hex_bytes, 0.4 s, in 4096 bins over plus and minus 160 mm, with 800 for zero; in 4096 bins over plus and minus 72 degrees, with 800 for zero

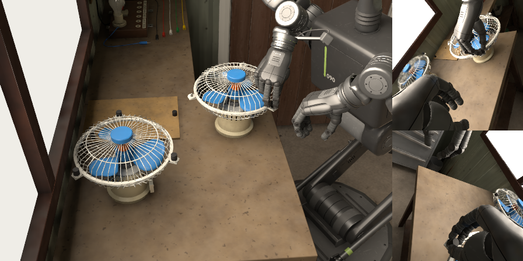R 200 718 978, -1 100 0, -48 -1 -88, 5, tips 15 36 124, 24 56 125, 6 57 125, -10 42 56, -22 41 51. L 267 665 790, 0 100 0, 82 0 -57, 25, tips 15 -27 125, 21 -67 125, 5 -66 126, -12 -68 121, -27 -69 109. Base. Camera 1698, -1 64 77, 100 1 0

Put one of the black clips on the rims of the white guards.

800800800804800800EB37F473F83981987282680386A82F800800800800800800800800800800800800BDB800800800800800800800800800800800800800800800800800800
